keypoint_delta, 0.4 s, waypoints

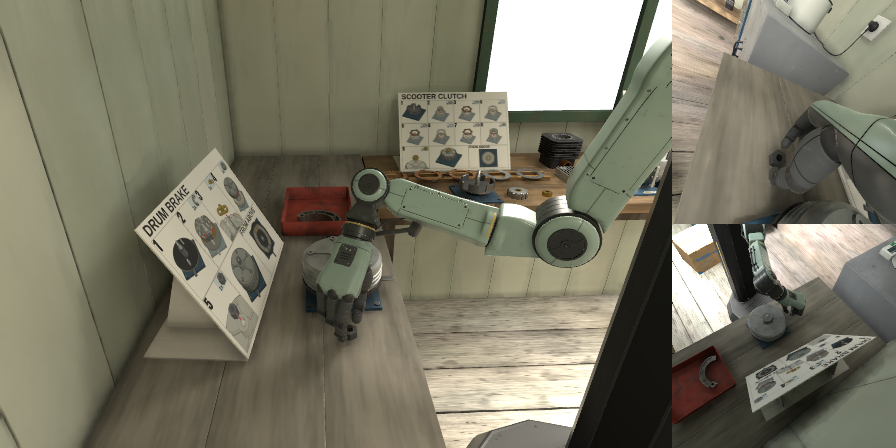R 24 549 654, 0 100 0, -48 0 -88, 23, tips 20 27 149, 20 86 150, 8 52 89, -13 48 80. Camera 575, 0 45 89, 100 0 0

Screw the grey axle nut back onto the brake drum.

R500506500492500485508500515t501516496i502484497m500500498r500500498
